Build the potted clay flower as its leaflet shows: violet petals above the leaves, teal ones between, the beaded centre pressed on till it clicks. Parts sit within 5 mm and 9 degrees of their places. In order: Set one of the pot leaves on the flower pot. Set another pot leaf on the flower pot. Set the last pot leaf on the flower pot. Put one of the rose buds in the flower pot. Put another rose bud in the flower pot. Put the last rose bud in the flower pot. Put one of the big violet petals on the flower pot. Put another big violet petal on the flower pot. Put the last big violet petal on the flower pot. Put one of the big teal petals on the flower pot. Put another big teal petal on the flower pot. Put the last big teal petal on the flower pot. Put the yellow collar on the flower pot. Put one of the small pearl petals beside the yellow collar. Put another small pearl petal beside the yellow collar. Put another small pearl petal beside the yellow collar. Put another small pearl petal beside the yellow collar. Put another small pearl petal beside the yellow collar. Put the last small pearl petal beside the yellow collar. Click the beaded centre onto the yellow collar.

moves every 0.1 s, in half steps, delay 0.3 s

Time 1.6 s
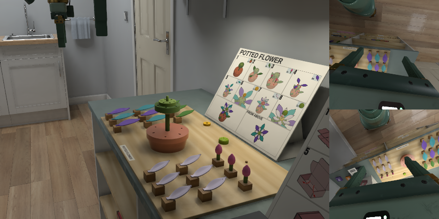C519 R467512416495600506482493598110e463470342 L417531511500600499474501597110e346465497

R467484532525528526500e502500479
R465478536527534532500e502500476
R463470540527540540500e502500476
R461458544529546548500e502502473
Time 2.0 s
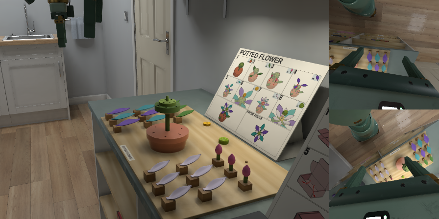C519 R461510422482596523502477597110e463470338 L417531511500600499474501597110e347465497

R463446548529550556500e503504470
R470434547530554563500e502502469
R478422547527558572500e500502467
R491412544526562581500e502504466
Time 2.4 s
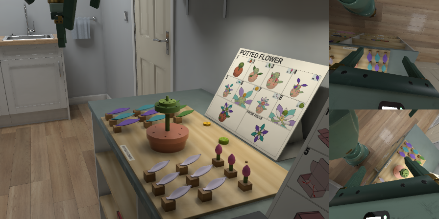C519 R454504430467583545535466587110e463470335 L417531511500600499474501597110e347465497

R507404540523564590500e502506466
R527398532523566600500e501506464
R552398523522566609500e500508463
R574404512519566616500
